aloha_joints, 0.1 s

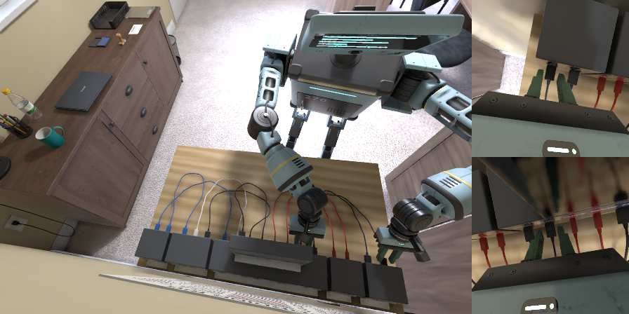R joints 119 -4 -103 51 -104 59 -130, 701 51 73, 48 11 -87, 23 -97 0, 29. L joints 134 47 -121 95 -110 56 -110, 640 321 71, 47 10 -88, 22 -98 0, 28. Torso joints 380. Base. Camera 876 -56 932, -44 -25 -86, -37 93 -8
[2.331, 0.816, -2.112, 1.650, -1.917, 0.970, -1.927, 0.25, 2.076, -0.063, -1.797, 0.898, -1.822, 1.024, -2.278, 0.26, 0.380, 0.000, 0.000, 0.000]

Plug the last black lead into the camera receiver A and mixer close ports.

[2.417, 0.855, -2.126, 1.765, -1.903, 1.030, -1.887, 0.25, 2.148, 0.030, -1.795, 1.110, -1.834, 1.077, -2.169, 0.26, 0.379, 0.000, 0.000, 0.000]
